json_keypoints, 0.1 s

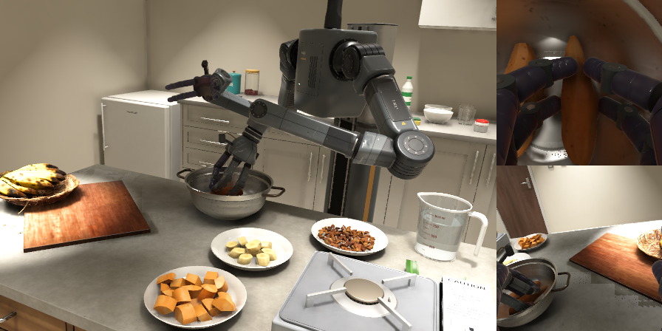R 538 -83 318, 63 77 -7, 76 -63 -15, 151, tips 22 -87 176, 22 87 176, -22 87 176, -22 -87 176. L 520 213 63, 50 0 -86, 0 -100 0, 4, tips 22 12 174, 22 -11 175, -22 -26 176, -22 28 176. Camera 886 1346 516, -36 -89 -30, -93 36 5
{"right": {"points": [462.8, -175.5, 326.9, 473.1, -28.5, 331.3, 603.4, -136.7, 305.6], "thumb": [22.1, -87.4, 176.0], "index": [22.1, 87.2, 176.1], "middle": [-22.1, 87.2, 176.1], "ring": [-22.1, -87.2, 176.1]}, "left": {"points": [459.3, 213.4, 166.3, 519.7, 201.1, 62.7, 519.7, 225.2, 62.6], "thumb": [22.2, 12.1, 173.8], "index": [22.1, -11.2, 174.7], "middle": [-22.1, -26.3, 176.4], "ring": [-22.1, 27.8, 176.3]}}

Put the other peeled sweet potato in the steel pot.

{"right": {"points": [462.7, -175.5, 326.9, 473.0, -28.5, 331.3, 603.3, -136.7, 305.6]}, "left": {"points": [459.4, 213.5, 161.2, 519.8, 203.1, 57.5, 519.8, 223.1, 57.4], "thumb": [22.2, -5.9, 164.8], "index": [22.1, 13.8, 160.7], "middle": [-22.1, 5.7, 163.4], "ring": [-22.1, -4.2, 163.3]}}
